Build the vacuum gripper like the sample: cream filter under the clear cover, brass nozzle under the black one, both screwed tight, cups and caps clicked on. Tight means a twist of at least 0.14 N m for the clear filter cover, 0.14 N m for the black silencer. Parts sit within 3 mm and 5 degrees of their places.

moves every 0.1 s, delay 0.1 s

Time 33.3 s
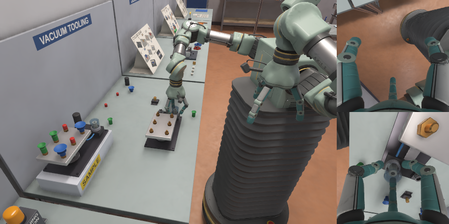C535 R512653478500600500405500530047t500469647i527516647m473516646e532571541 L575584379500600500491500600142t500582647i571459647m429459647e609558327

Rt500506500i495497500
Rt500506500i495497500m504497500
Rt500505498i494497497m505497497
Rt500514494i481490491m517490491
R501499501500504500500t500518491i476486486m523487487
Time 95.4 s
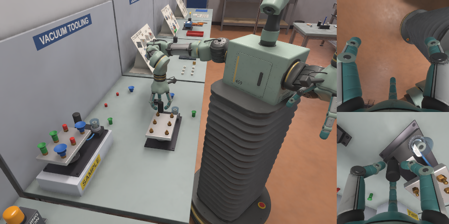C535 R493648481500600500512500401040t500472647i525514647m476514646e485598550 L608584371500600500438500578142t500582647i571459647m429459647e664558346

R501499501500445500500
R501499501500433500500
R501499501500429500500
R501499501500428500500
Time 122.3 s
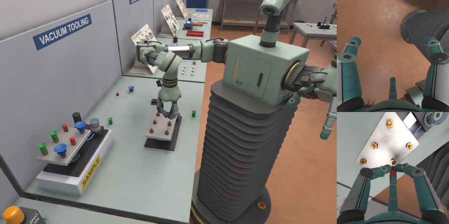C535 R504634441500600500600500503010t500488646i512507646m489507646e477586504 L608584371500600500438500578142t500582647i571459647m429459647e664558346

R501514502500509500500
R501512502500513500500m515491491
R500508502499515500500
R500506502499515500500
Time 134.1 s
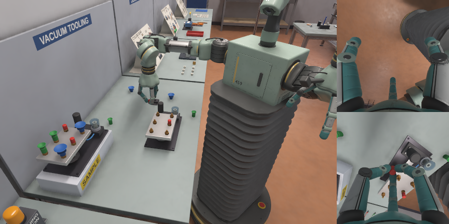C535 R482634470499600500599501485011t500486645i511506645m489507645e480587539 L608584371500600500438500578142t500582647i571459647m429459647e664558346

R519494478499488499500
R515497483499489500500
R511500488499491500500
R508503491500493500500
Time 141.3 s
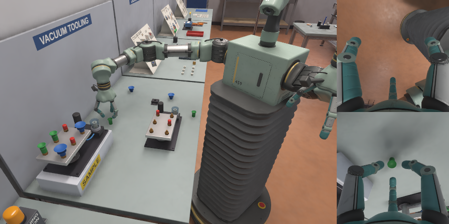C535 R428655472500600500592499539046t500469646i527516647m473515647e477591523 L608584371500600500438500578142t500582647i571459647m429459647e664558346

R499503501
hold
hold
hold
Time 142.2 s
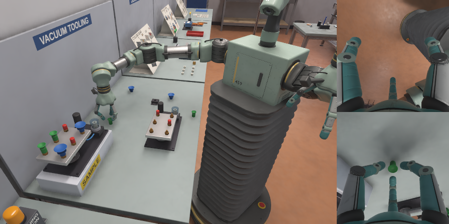C535 R428660472500600500592500538033t500474645i521512645m479512645e477594522 L608584371500600500438500578142t500582647i571459647m429459647e664558346

R502516500t500496502i506504503m493504503
R501509500
Ri507504503
R501500501t500498501m497502501
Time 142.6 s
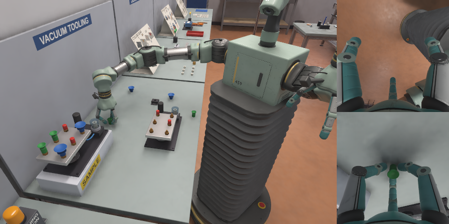C535 R428666472500600500592500539032t500475646i520512645m480512646e477597521 L608584371500600500438500578142t500582647i571459647m429459647e664558346

hold
hold
Rt500508500i493496500m507496500
Rt500512500i490494500m510494500
Rt500512500i490494500m510494500
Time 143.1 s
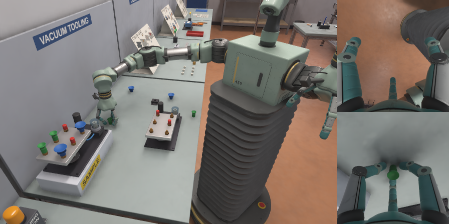C535 R428666472500600500592500539030t500477647i520512647m480512647e477597521 L608584371500600500438500578142t500582647i571459647m429459647e664558346

Rt500502499i497498499m503498499
Rt500506497i492495496m508495496
Rt500510495i487492493m514492493
Rt500513494i484491491m516491491
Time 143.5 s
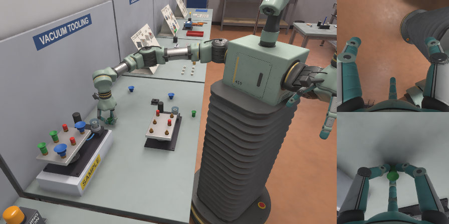C535 R428666472500600500592500539014t500485645i513507646m487507646e477597521 L608584371500600500438500578142t500582647i571459647m429459647e664558346

hold
R501494501500501500500t500511495
R501485501500503500500
R501470501499506500500
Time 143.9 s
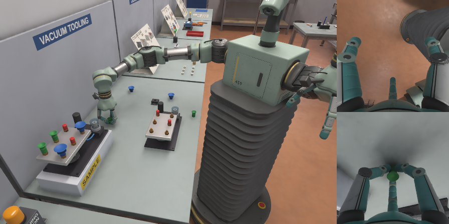C535 R428665472500600500592500538013t500486645i512507645m487507646e478597521 L608584371500600500438500578142t500582647i571459647m429459647e664558346

R501455500499508500500
R503443499500508500500
R505436499500508500500
R514436495500508500500
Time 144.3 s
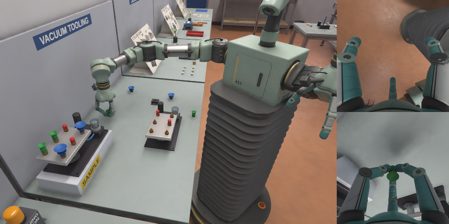C535 R428651471500600500595500530013t500486645i512507645m487507646e477591523 L608584371500600500438500578142t500582647i571459647m429459647e664558346

R526441490500508500500
R540454483500508500500
R551469478501508500500
R558482475501508499500
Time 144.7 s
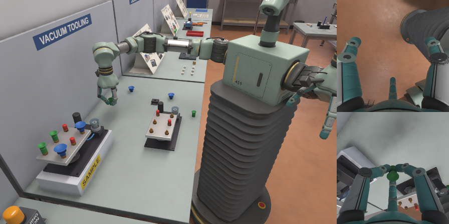C535 R436633467499600499598501521013t500486645i512507645m487507646e477581525 L608584371500600500438500578142t500582647i571459647m429459647e664558346

R561491474500508499500
R562495473500508499500
R563497473500509499500
R561497474500509499500
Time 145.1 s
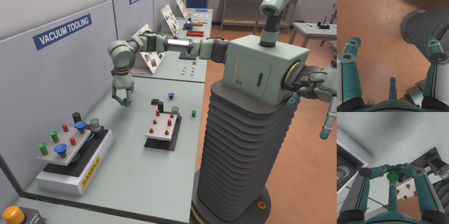C535 R456630458499600500599501512012t500486645i512507645m487507646e478580526 L608584371500600500438500578142t500582647i571459647m429459647e664558346

R557497475500508499500
R551498478500508500500
R544499481500508500500
R537501485499508500500
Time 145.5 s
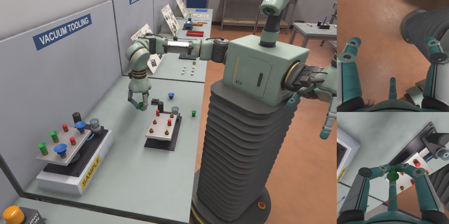C535 R476630449499600500600501501012t500486645i512507645m487507646e477582519 L608584371500600500438500578142t500582647i571459647m429459647e664558346

R530502488499508499500
R524503491500508499500
R519503493500507499500
R514504495500506499500
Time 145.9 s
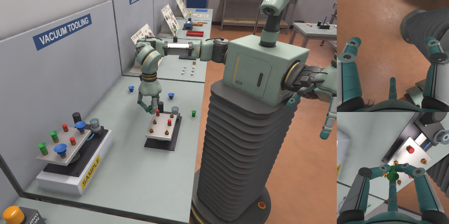C535 R484630446500600500600500493012t500486645i512507645m487507646e477584515 L608584371500600500438500578142t500582647i571459647m429459647e664558346

R510506497
R506506498500503500500
hold
hold
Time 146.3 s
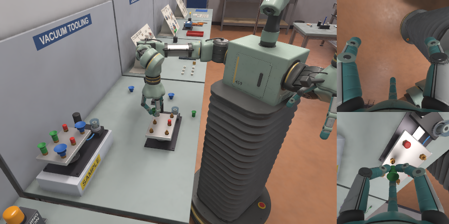C535 R488633444500600500599500488012t500486645i512507645m487507646e476586513 L608584371500600500438500578142t500582647i571459647m429459647e664558346

R501499501
hold
Ri486492492m515493491
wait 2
R500504501
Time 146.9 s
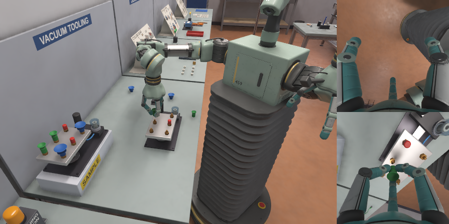C535 R488633444500600500599500488012t500486645i513507645m488507645e476586512 L608584371500600500438500578142t500582647i571459647m429459647e664558346

R500509501499501500500
R500514502499505500500
R501515502500509500500
R501512501500513500500
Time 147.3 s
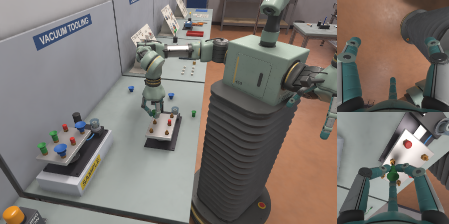C535 R488635444500600500599500486012t500486645i513507645m488507645e476588513 L608584371500600500438500578142t500582647i571459647m429459647e664558346

R501509501500515500500
R501506501500515500500
R501504501500515500500
R500504501500515500500
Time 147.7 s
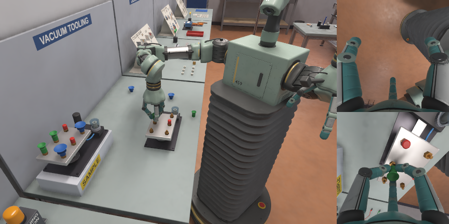C535 R488639444500600500595500469012t500486645i513507645m488507645e477592513 L608584371500600500438500578142t500582647i571459647m429459647e664558346

R500505501500514500500
R501504501500510500500
hold
hold
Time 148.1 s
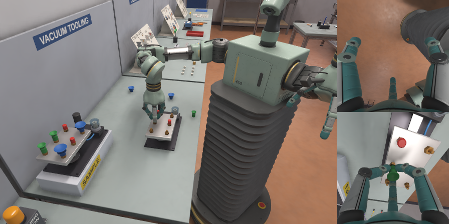C535 R487641444500600500589500455012t500486646i513507645m488507645e477594513 L608584371500600500438500578142t500582647i571459647m429459647e664558346

hold
hold
R501501501t500518490i478488485m521489486
R501504501t500523486i472485480m527486481
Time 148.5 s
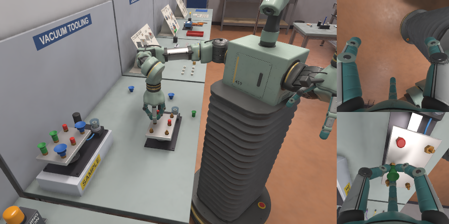C535 R487641444500600500589500455012t500486646i513506645m488507645e477594513 L608584371500600500438500578142t500582647i571459647m429459647e664558346

R501506501i472485479m527486480
R501507501t500523486
R501506501
R501508501
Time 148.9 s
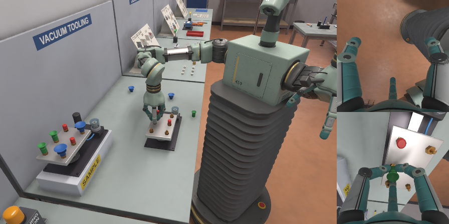C535 R487642444500600500589500455011t500486645i512506645m489506645e477595513 L608584371500600500438500578142t500582647i571459647m429459647e664558346

hold
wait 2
R502503501
R502499501
R502497501
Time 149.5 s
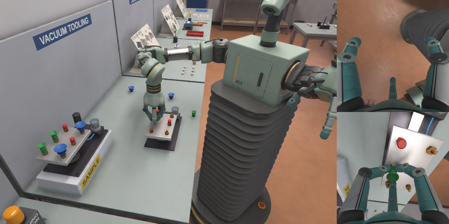C535 R487642444500600500589500455011t500486645i512506645m489506644e477595513 L608584371500600500438500578142t500582647i571459647m429459647e664558346

R502496501
hold
hold
hold
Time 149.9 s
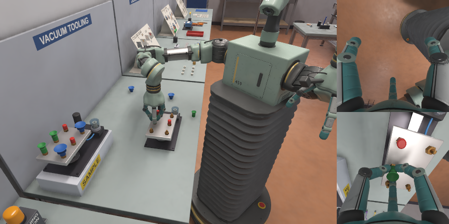C535 R487642444500600500589500455011t500486645i512506645m488506645e477594513 L608584371500600500438500578142t500582647i571459647m429459647e664558346

R502498500t500512494i485492492m514492492
R502499500t500501500i499500500m501500500
Rt500499500i501501500m499501500
R501500501t500498499i502501499m498502499
Rt500497499i503502499m498502499
Rt500493499i508505500m493505500
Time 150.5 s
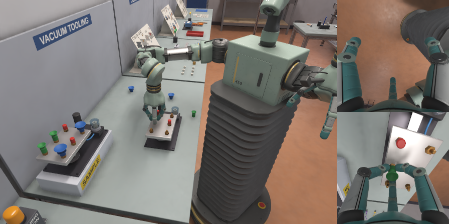C535 R488642444500600500589500455016t500483646i514507645m486507645e477595513 L608584371500600500438500578142t500582647i571459647m429459647e664558346

Rt500485500i512507501m488507501
R500497501t500488501i510507502m489506502
R500490501500497500500i507504501m493504501
R501481501500493500500i503502501
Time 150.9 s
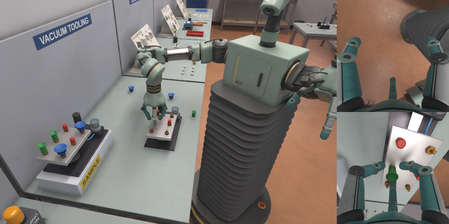C535 R488642444500600500589500455040t500470646i524513646m476514646e477595513 L608584371500600500438500578142t500582647i571459647m429459647e664558346

R504469503500489500500m498501500
R508462506500488500500i501501500
R513461510500488500500
R517467513500488500500
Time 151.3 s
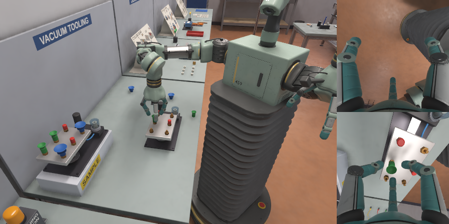C535 R489632445500600500594500465047t500468646i527515647m473515646e476586513 L608584371500600500438500578142t500582647i571459647m429459647e664558346

R517477514500488500500
R515486512500488500500
R510494508
hold
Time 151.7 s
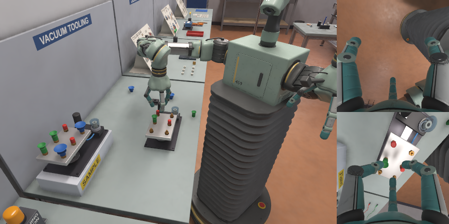C535 R494625448500600500597500477047t500468646i527516646m473516646e477583515 L608584371500600500438500578142t500582647i571459647m429459647e664558346

R502499502
hold
hold
B496499500
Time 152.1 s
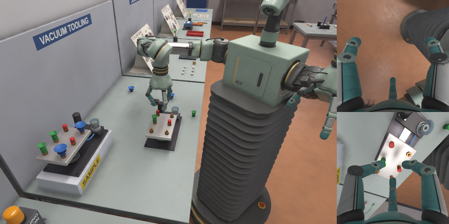C535 R495625449500600500598500481047t500468646i527516646m473516646e477582515 L608584371500600500438500578142t500582647i571459647m429459647e664558346

B485497498
B469494495
B456492493
B448490492
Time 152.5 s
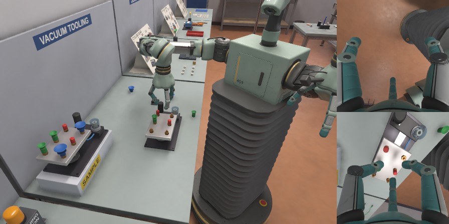C535 R499626455500600501598500479047t500468646i527516646m473516646e481582521 L611585376501600501439500579142t500582647i571459647m429459647e668558350

B447490492
B452491493
B464493494
B480496496
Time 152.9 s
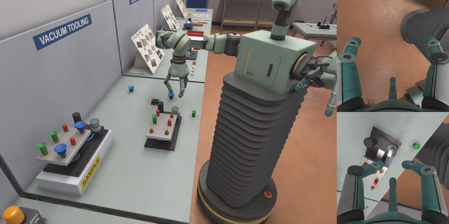C535 R516624478499600499597501477047t500468646i527516646m473516646e499582543 L627584397500600500441500580142t500582647i571459647m429459647e681558368

hold
hold
hold
hold
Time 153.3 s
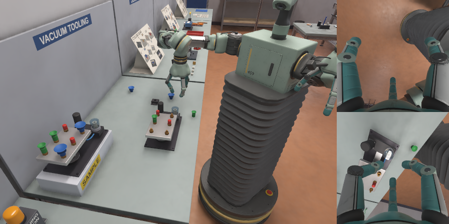C535 R515625478500600500597500477047t500468646i527516646m473516646e500583545 L625585396500600501441500581142t500582647i571459647m429459647e681558369

hold
hold
hold
hold
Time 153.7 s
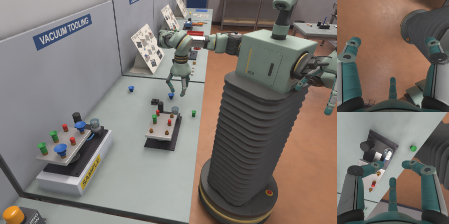C535 R517625479500600500597500477047t500468646i527516646m473516646e500582545 L627584397500600500441500581142t500582647i571459647m429459647e682558369

hold
hold
hold
hold
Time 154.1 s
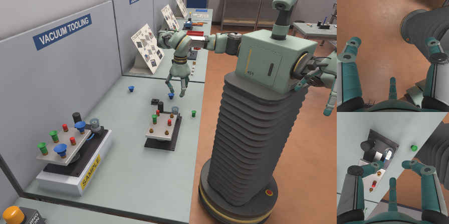C535 R516625478500600500597500477047t500468646i527516646m473516646e500582545 L626584396500600500441500581142t500582647i571459647m429459647e681558369

hold
R507503504500495500500
R514510507500489500500
R524524512500485500500
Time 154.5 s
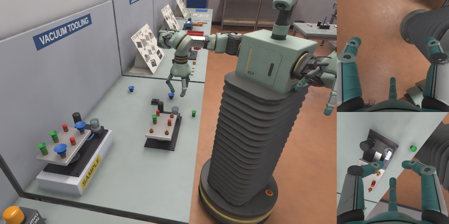C535 R517626479500600500598500479047t500468646i527516646m473516646e500582545 L626584396500600500441500581142t500582647i571459647m429459647e682558369

R531536516500483500500
R535545518500483500500
R535547518500483500500
R531544516500483499500
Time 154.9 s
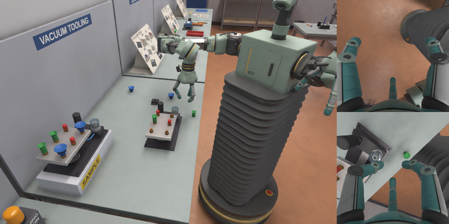C535 R528640484499600500600501501047t500468646i527516646m473516646e500592547 L626584396500600500441500581142t500582647i571459647m429459647e681558369

R526538514500483499500
R521532511500485499500
R516526508499487500500
R511521506499490500500
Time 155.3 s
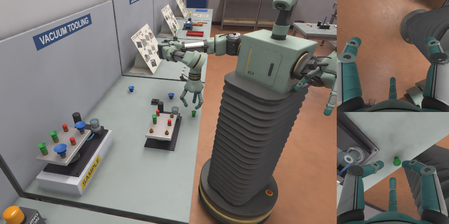C535 R536652488500600500598500519047t500468646i527516646m473516646e501599548 L626584396500600500441500581142t500582647i571459647m429459647e681558369

R507516504499492500500
R504510503
R502504502500498500500
hold
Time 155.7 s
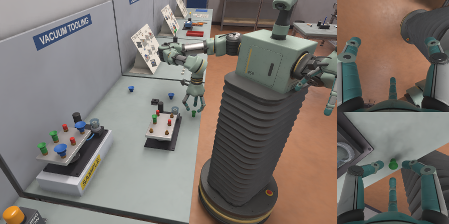C535 R537656488500600500597500525047t500468646i527516646m473516646e502602549 L626584396500600500441500581142t500582647i571459647m429459647e681558369

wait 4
R500499501
hold
hold
R501505501t500504500i496498500m504498500
R501512501
R501519501t500500501i499500500m501500500
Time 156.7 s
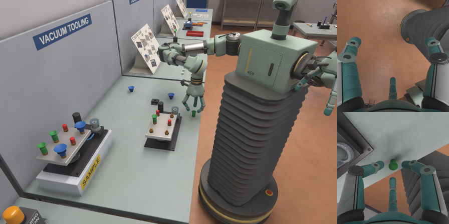C535 R537658488500600500597500525042t500471646i525515646m475514646e502603549 L626584396500600500441500581142t500582647i571459647m429459647e681558369

R501523501t500506498i492495497m508495497
R501521500t500502500i499499500m501499500
R501517501t500506498i493496498m507496498
R501509501t500498501i502501501m498502501
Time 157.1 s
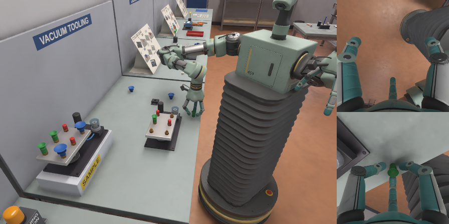C535 R537665488500600500597500525033t500475646i521512645m479512645e503607549 L626584396500600500441500581142t500582647i571459647m429459647e681558369

Rt500498501i503501501m497502501
hold
Ri502501501m498501501
hold
hold
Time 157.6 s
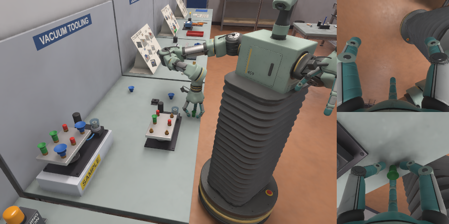C535 R538666488500600500597500525038t500473647i524513647m476514646e503608550 L626584396500600500441500581142t500582647i571459647m429459647e681558369

Rt500508500i493496500m507496500
Rt500512500i489494500m510494500
Rt500512500i489494500m510494500
Rt500502499i497499499m503498499
Rt500506497i492496496m508495496
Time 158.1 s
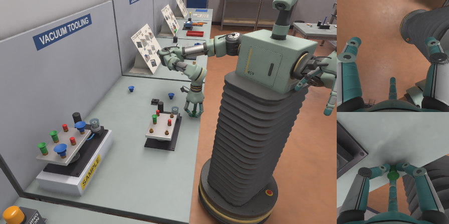C535 R538666488500600500597500525017t500485647i514508647m485509647e503608550 L626584396500600500441500581142t500582647i571459647m429459647e681558369

Rt500510495i487492493m513492493
Rt500513494i484491491m516491491
hold
R500494501500501500500
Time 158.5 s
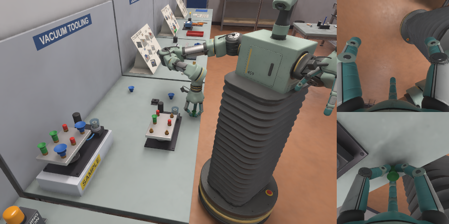C535 R538666488500600500597500525012t500486645i512507646m487507645e503608550 L626584396500600500441500581142t500582647i571459647m429459647e681558369

R500485501500504500500t500511495
R499471499500506500500
R498457497500507500500
R493447491500507500500
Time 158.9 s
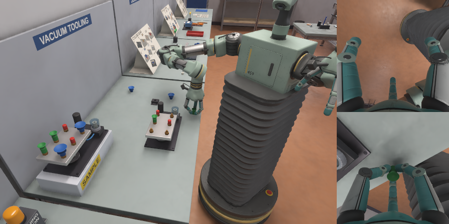C535 R537659488500600500598500520012t500486645i512507646m487507645e502604549 L626584396500600500441500581142t500582647i571459647m429459647e681558369

R485444483500507500500
R476449473500508500500
R469458464500508500500
R463467458500508500500
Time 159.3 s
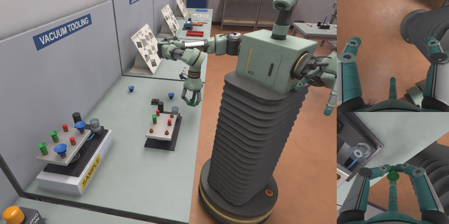C535 R532643482500600500599500513012t500486645i512507646m488507645e501595545 L626584396500600500441500581142t500582647i571459647m429459647e681558369

R460474454500507500500
R458477453500507500500
R458479452500507500500
R457479452500508501500
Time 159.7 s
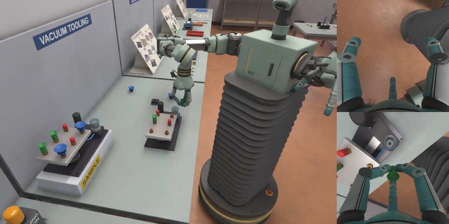C535 R518635466501600500600499504012t500486645i512507646m488507645e500588535 L626584396500600500441500581142t500582647i571459647m429459647e681558369

R457480452499508501500
R458480453499508501500
R459480454499507501500
R461481457499507501500
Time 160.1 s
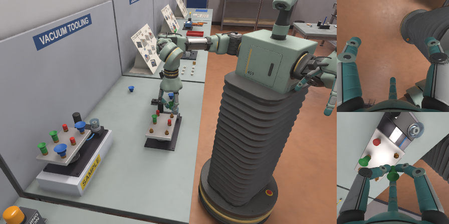C535 R504628450501600501600499495012t500486645i512507646m488507645e502581521 L626584396500600500441500581142t500582647i571459647m429459647e681558369

R464485461499507501500
R469490467499508501500
R474495473500508501500
R479501478500508501500
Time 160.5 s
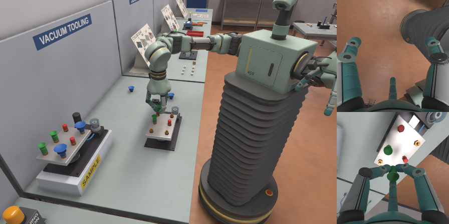C535 R492624437501600500599499487012t500486645i512507646m488507645e507575507 L626584396500600500441500581142t500582647i571459647m429459647e682558369

R484506482500507501500
R487512487499507501500
R491516491499506501500
R493519495499505501500
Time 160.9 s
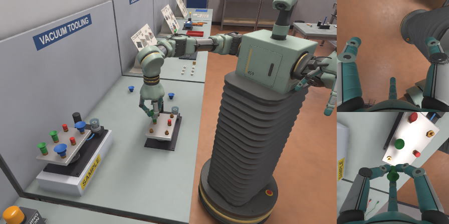C535 R486627430501600500597499477012t500486646i512507646m488507645e512576496 L626584396500600500441500581142t500582647i571459647m429459647e682558369

R497518497500504501500
R498515499500503501500
hold
hold
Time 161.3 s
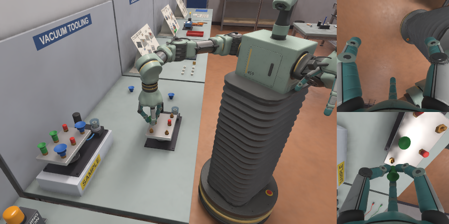C535 R485633429500600500596500474012t500486646i512507646m488507645e512580494 L626584396500600500441500581142t500582647i571459647m429459647e681558369

hold
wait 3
R501499503
Ri485493491m513491492
hold
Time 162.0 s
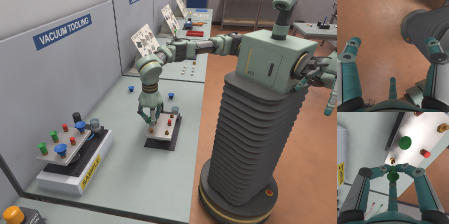C535 R485633429500600500596500474012t500486646i512507646m487507645e512580494 L626584396500600500441500581142t500582647i571459647m429459647e682558369

R501499503
hold
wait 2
R499503502
R498508503500501499500
